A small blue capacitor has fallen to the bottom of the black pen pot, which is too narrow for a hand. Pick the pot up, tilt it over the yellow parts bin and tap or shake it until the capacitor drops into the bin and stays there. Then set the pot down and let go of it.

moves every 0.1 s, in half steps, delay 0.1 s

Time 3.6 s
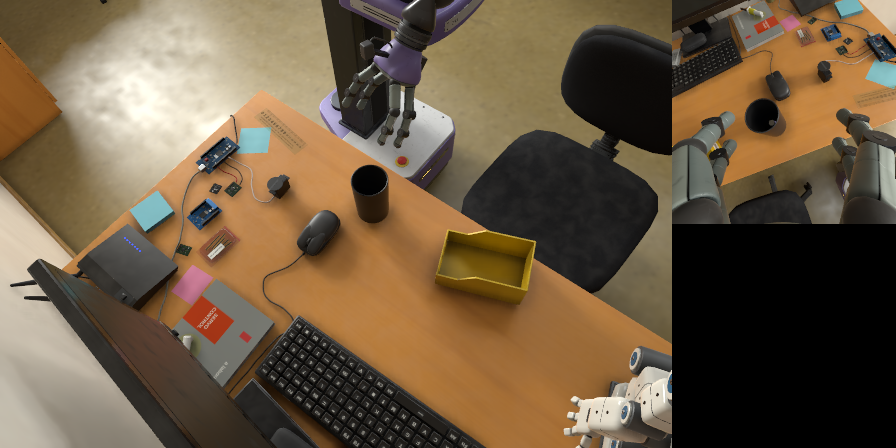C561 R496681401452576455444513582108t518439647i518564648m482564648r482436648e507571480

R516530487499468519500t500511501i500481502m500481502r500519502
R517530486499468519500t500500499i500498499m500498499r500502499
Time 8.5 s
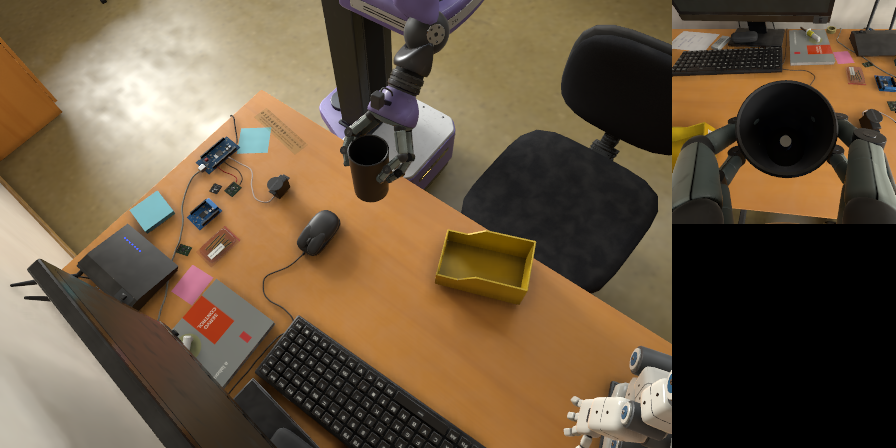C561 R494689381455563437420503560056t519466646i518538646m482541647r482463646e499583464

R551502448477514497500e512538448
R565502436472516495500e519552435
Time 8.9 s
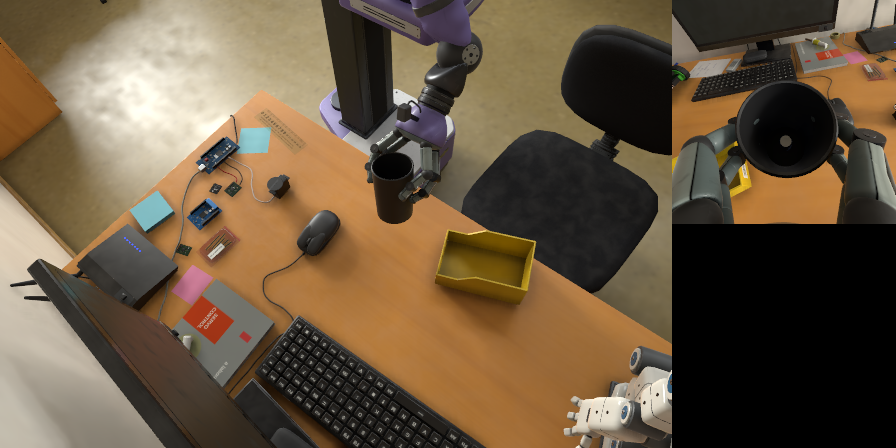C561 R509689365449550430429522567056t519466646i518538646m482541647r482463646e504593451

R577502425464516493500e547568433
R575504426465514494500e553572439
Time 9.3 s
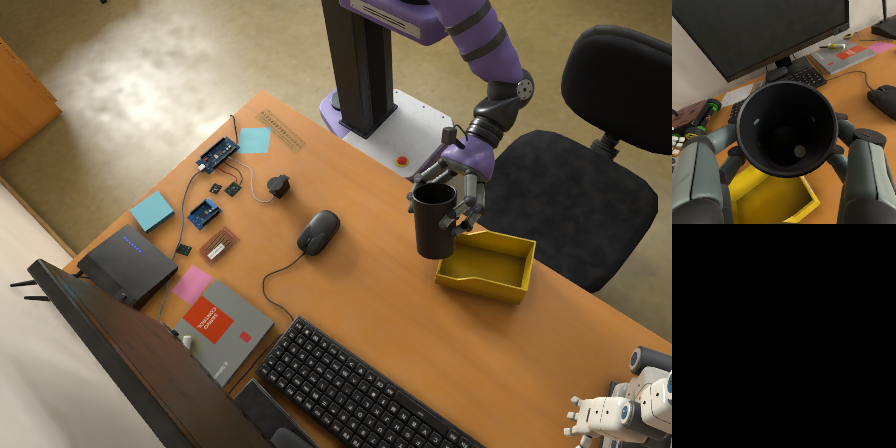C561 R524690350444536425438542566056t519466646i518538646m482541647r482463646e516609437

R574502427464510493500e565578457
R568504432465508490500e561574466
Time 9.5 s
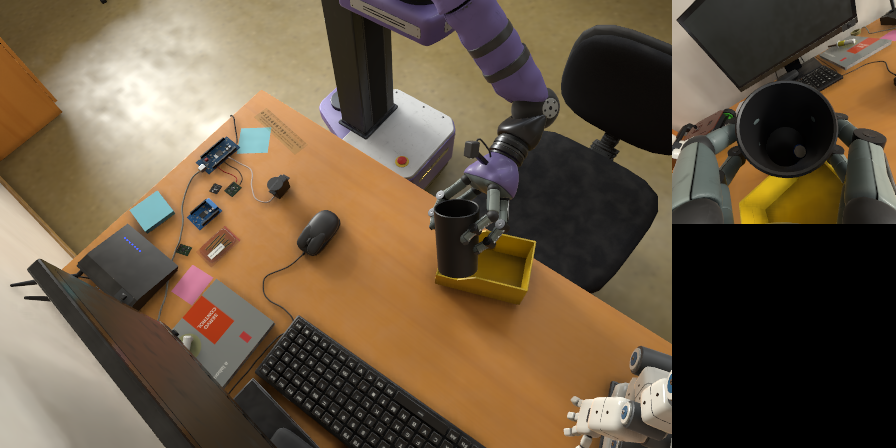C561 R532690341442528424442552563056t519466646i518538646m482541647r482463646e523618432

R557502443468506488500e555564476
R539500460475504489500e540548485
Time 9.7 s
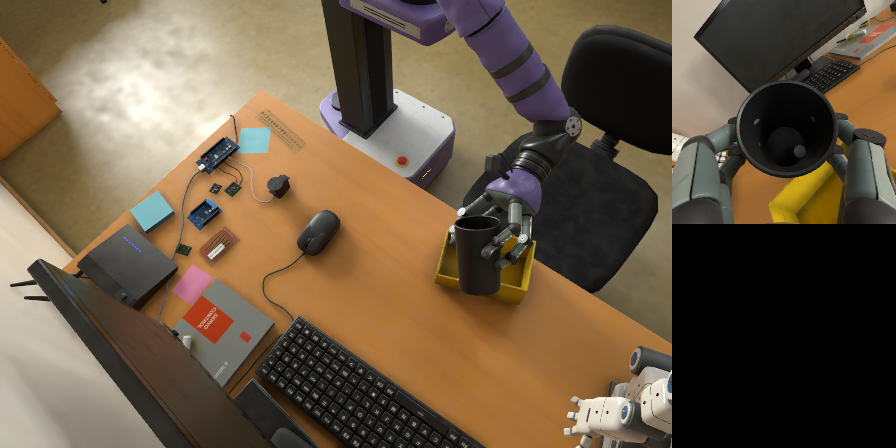C561 R539690335441521422447562558056t519466646i518538646m482541647r482463646e529625429

R523500476483502491500e523530492
R509498488491500496500e510514497
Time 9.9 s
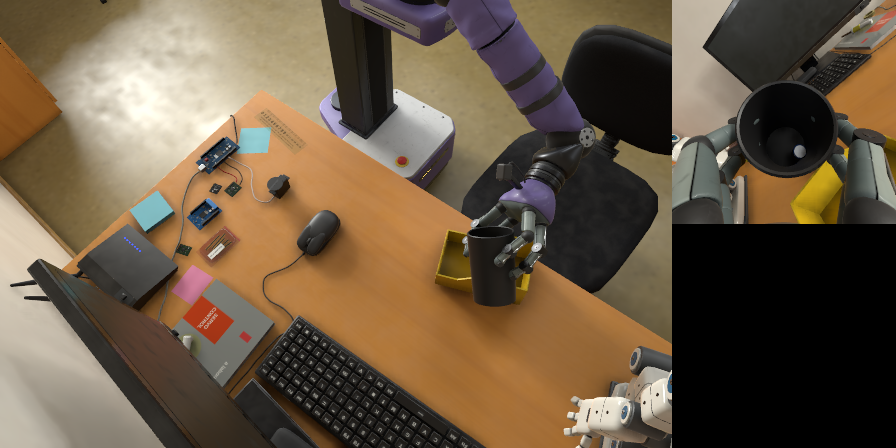C561 R542690331440518422450568554056t519466646i518538646m482541647r482463646e532629428

hold
hold
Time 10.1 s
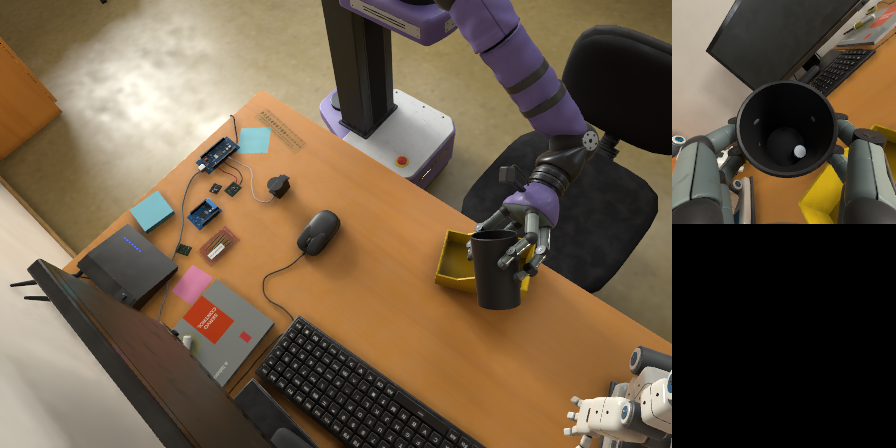C561 R542690331440517422450569553056t519466646i518538646m482541647r482463646e533630428

hold
hold
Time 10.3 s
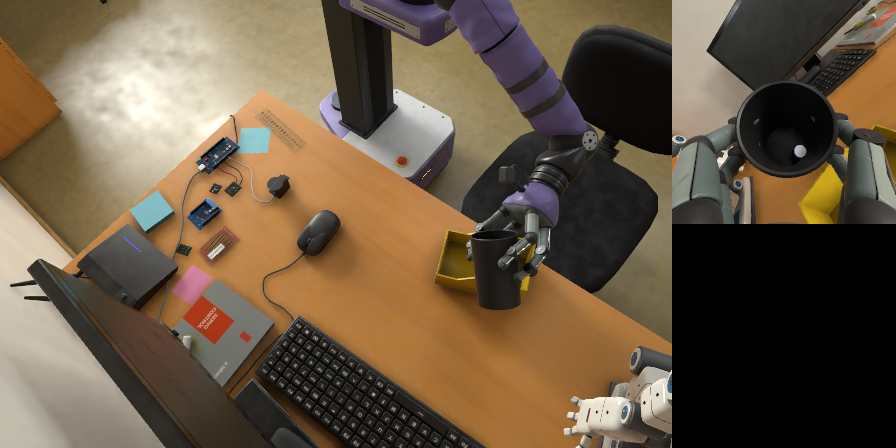C561 R542690331441517421450569553056t519466646i518538646m482541647r482463646e533630428

R500498500486504483500
R500498500471508461500
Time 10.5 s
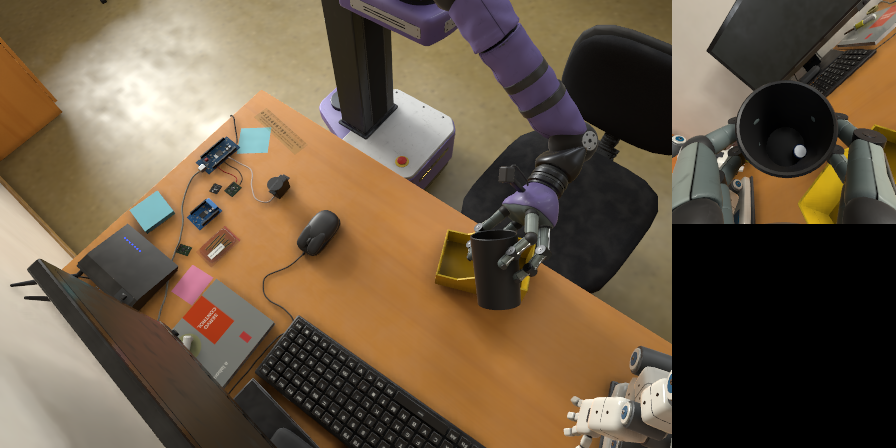C561 R542690331441517421454573550056t519466646i518538646m482541647r482463646e532630428

R498500501462512448500e479514496
R501500502456514442500
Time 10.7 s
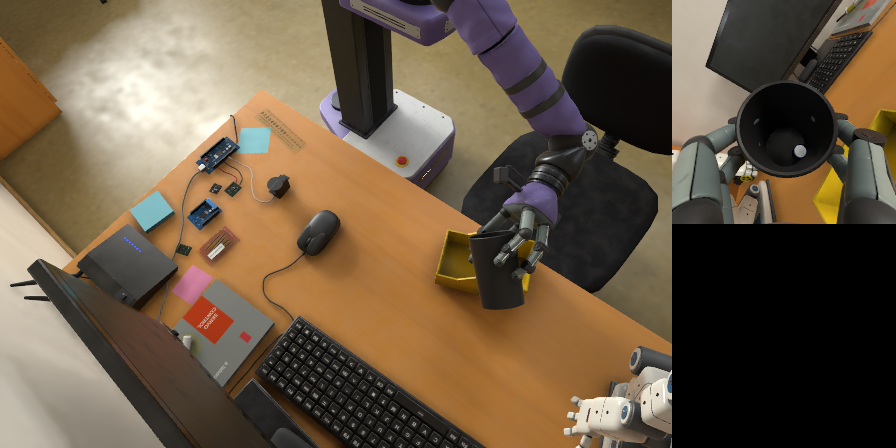C561 R542690331440518422472587540056t519466646i518538646m482541647r482463646e530631428

R500500500452514439500e478524494
R500498500452514438500
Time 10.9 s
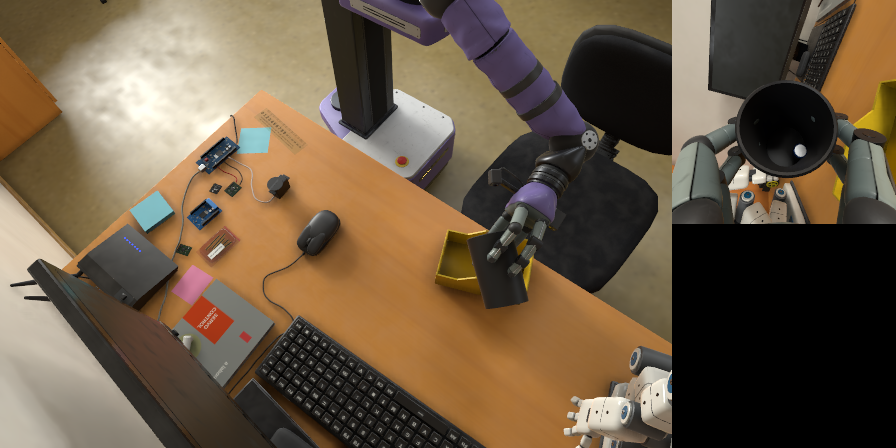C561 R542690331440517422496597525056t519466646i518538646m482541647r482463646e528634427

R497500499452514438500
R500498500452512439500e479522496
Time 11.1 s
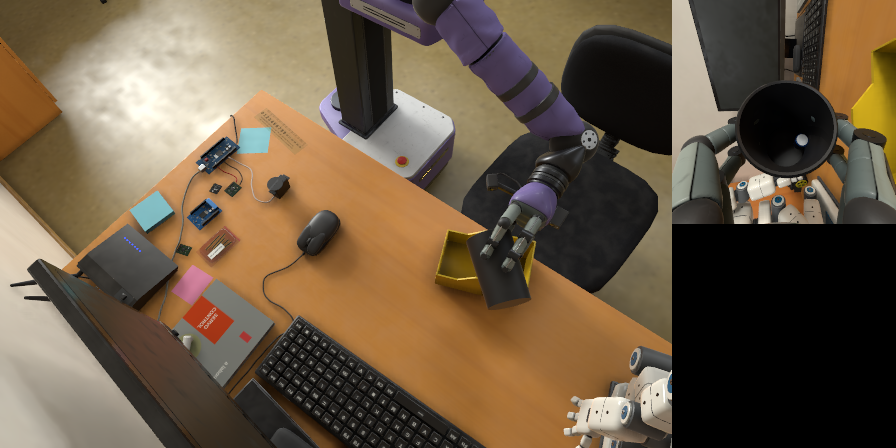C561 R542690331440517422521598506056t519466646i518538646m482541647r482463646e526635427

R503500501458512445500e488510500
R498500501466510455500
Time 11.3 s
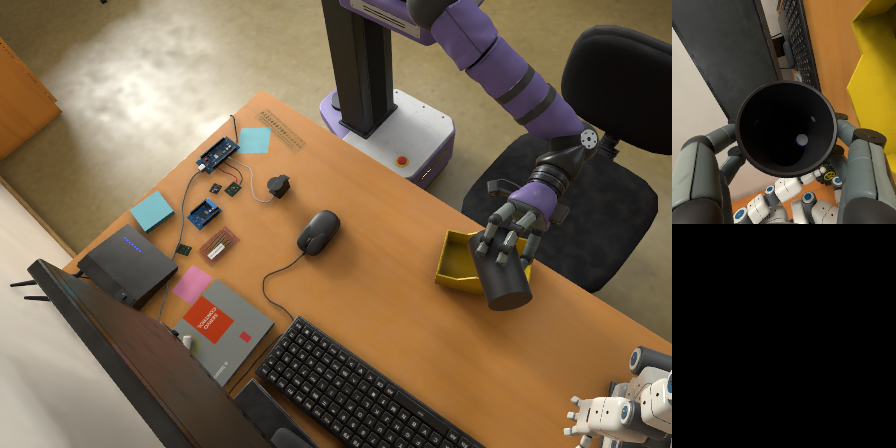C561 R542690331440518422541590489056t519466646i518538646m482541647r482463646e524637427

R502508508476506470500
R498518513485504481500e503504498
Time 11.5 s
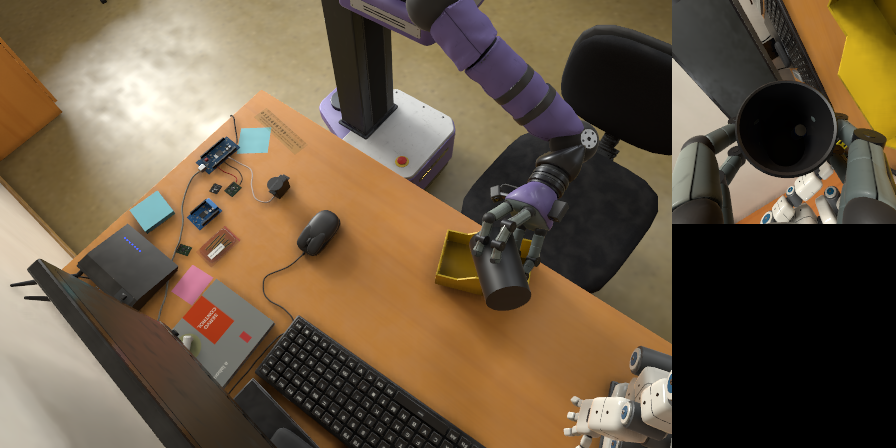C561 R542691332440518422552583479056t519466646i518538646m482541647r482463646e524638426

R501512493487504484500e516500500
R502502476487504484500e520508498
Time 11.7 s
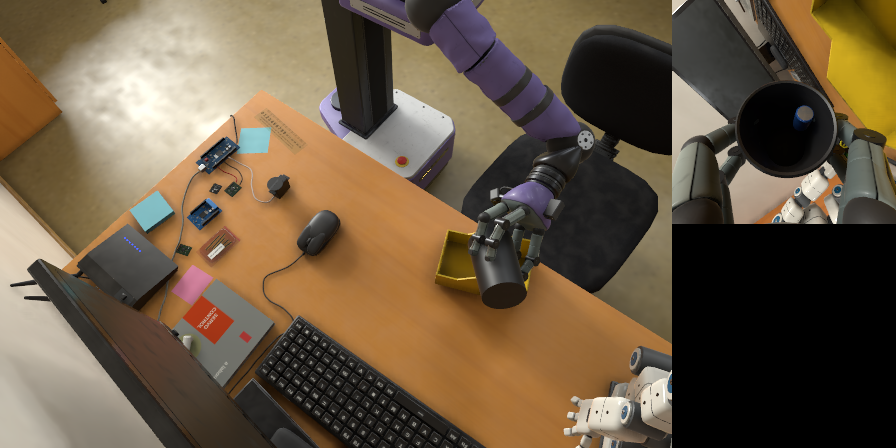C561 R542692332440517421556579474056t519466646i518538646m482541647r482463646e526638426

R499508498489504484500
R500512525489502484500
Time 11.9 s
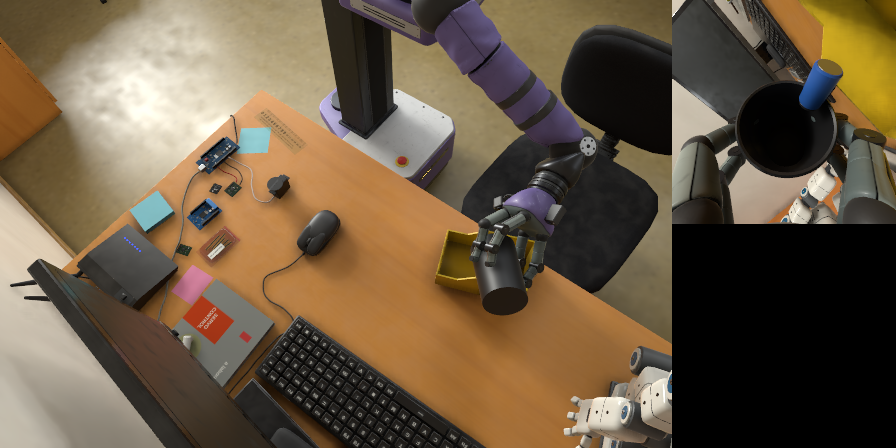C561 R542693331440517422561573470056t519466646i518538646m482541647r482463646e526639426

R498498505489502485500
R496488477489504485500
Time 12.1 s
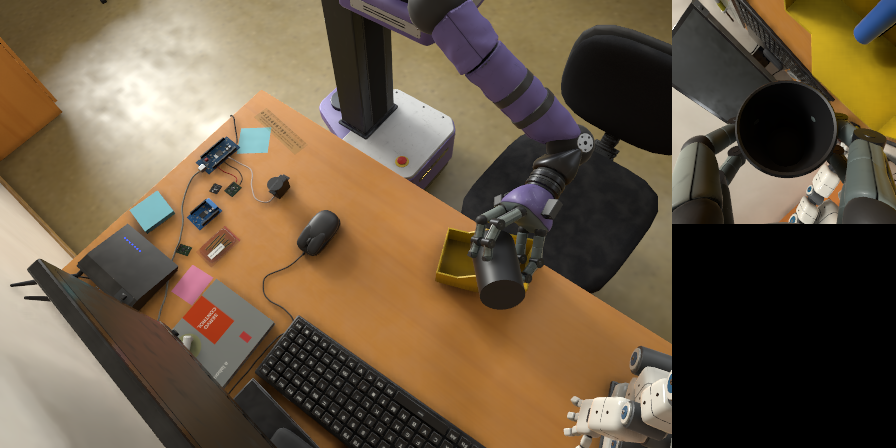C561 R542693332441517421565568466056t519466646i518538646m482541647r482463646e525639426

R502498495487504484500
R505510525487504484500e505490502
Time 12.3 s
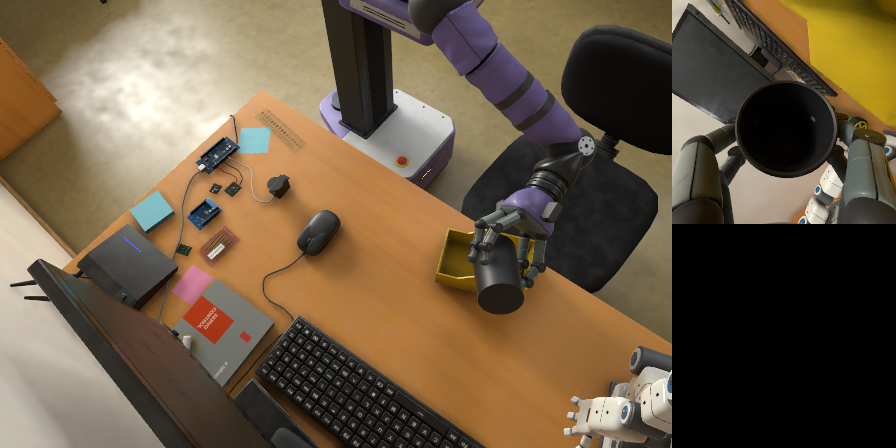C561 R542693331440517422568563462056t519466646i518538646m482541647r482463646e525639426

R500504512489504484500
R497490486489502485500
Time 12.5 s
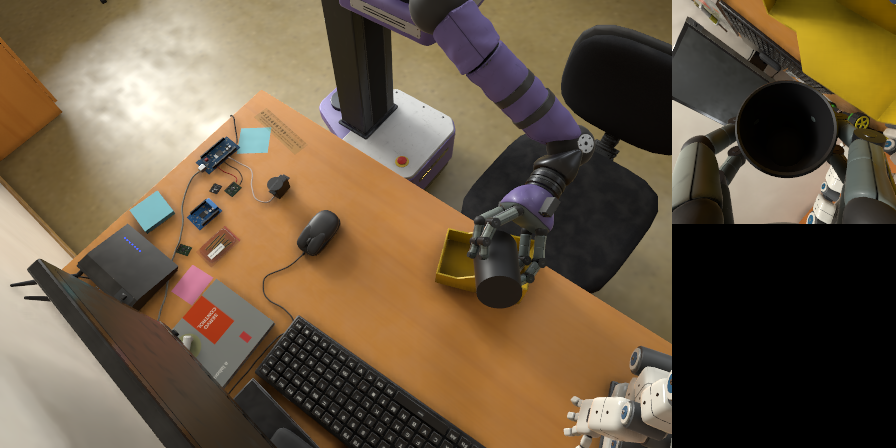C561 R543694333440517422571556458056t519466646i518538646m482541647r482463646e526638426

R496492484493502492500
hold
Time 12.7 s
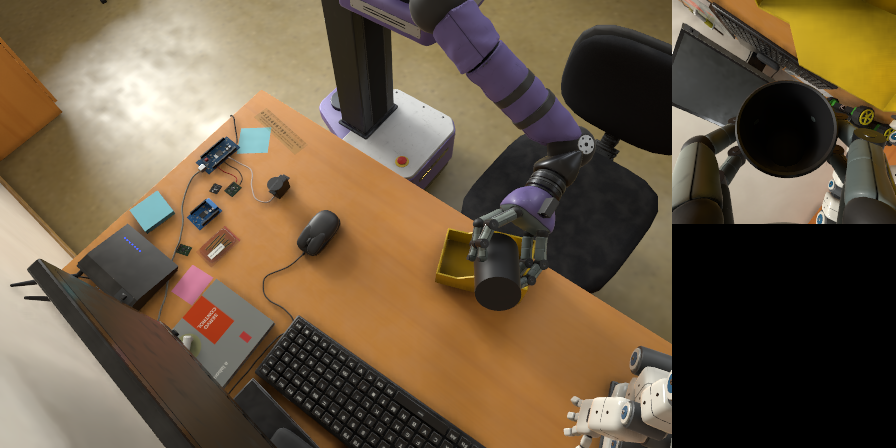C561 R542693331440517422573553456056t519466646i518538646m482541647r482463646e526638426

hold
hold
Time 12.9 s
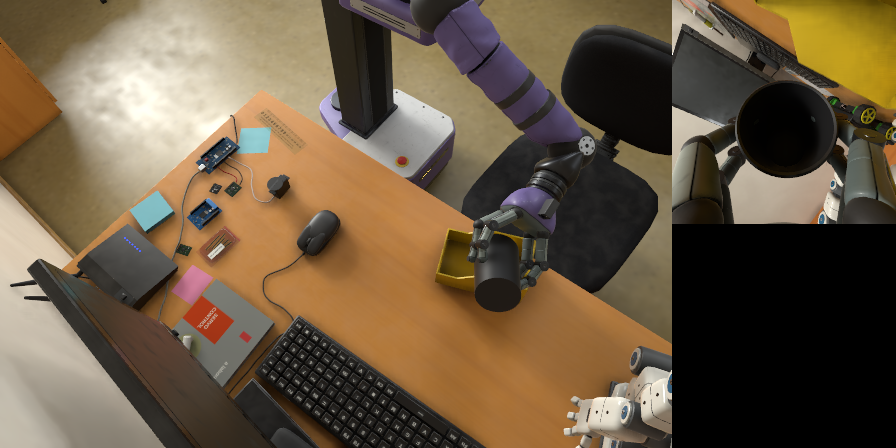C561 R542693330440517422573553456056t519466646i518538646m482541647r482463646e526639426

hold
hold
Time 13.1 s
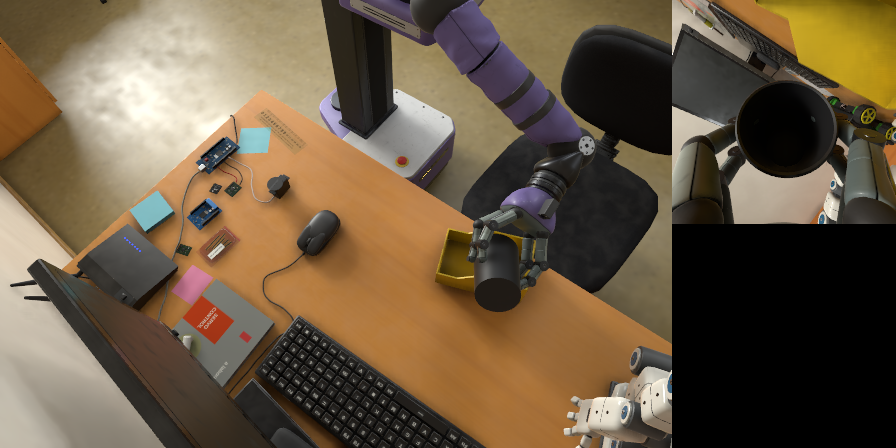C561 R542693331440517422573553456056t519466646i518538646m482541647r482463646e526638426

hold
hold
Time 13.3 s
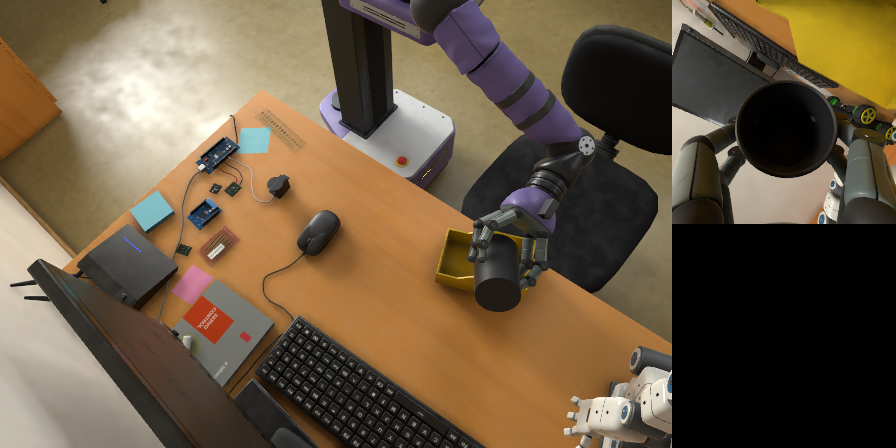C561 R542693330440517422573553456056t519466646i518538646m482541647r482463646e526638426

R500488500509498511500
R499478498520494523500
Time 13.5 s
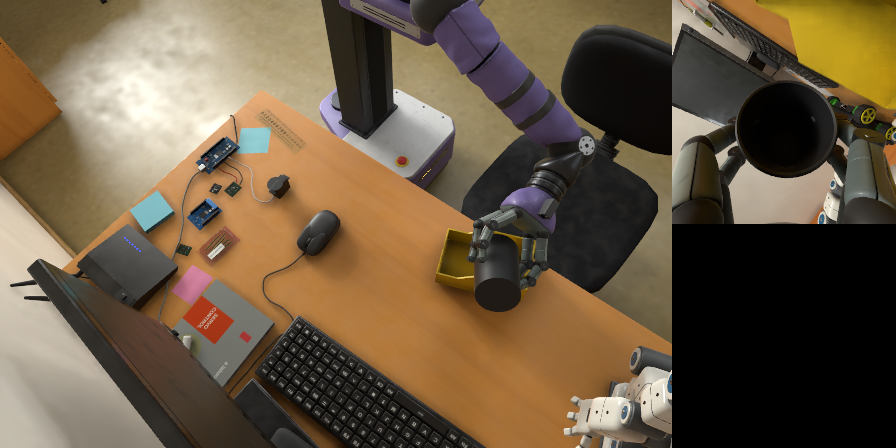C561 R542691330440517422570559460056t519466646i518538646m482541647r482463646e526637426

R500482500528492535500
R501494502534490545500e513486502
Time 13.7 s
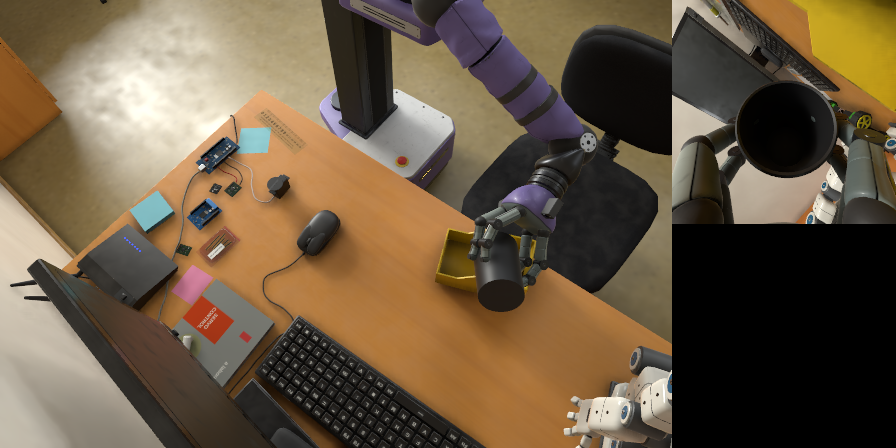C561 R542690330440518422564569467056t519466646i518538646m482541647r482463646e528634427

R501500502542488555500
R498500501546488561500
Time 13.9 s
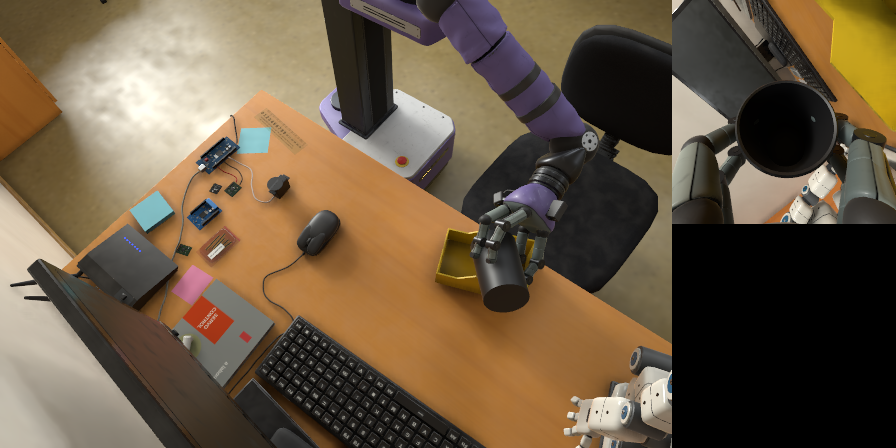C561 R542690330440518422549585482056t519466646i518538646m482541647r482463646e529633427

R500498500548486562500e523484503
R500500500549486564500
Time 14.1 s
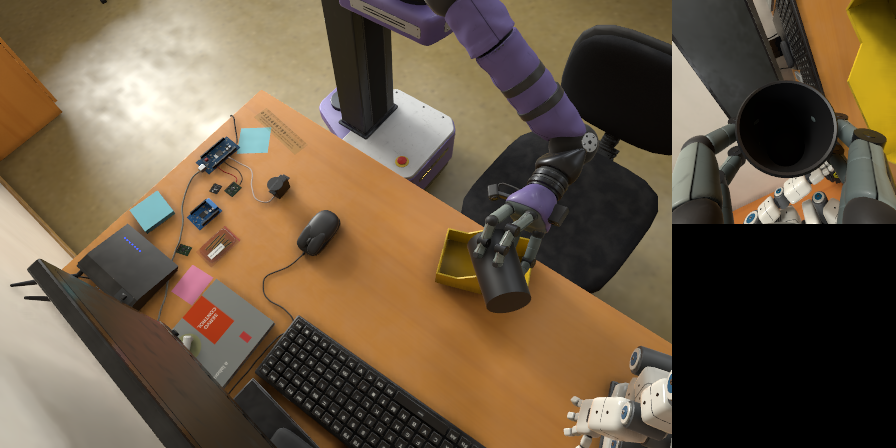C561 R542690330440517422527596501056t519466646i518538646m482541647r482463646e532631428

R498498501549486564500e516486505
R503498501549486564500
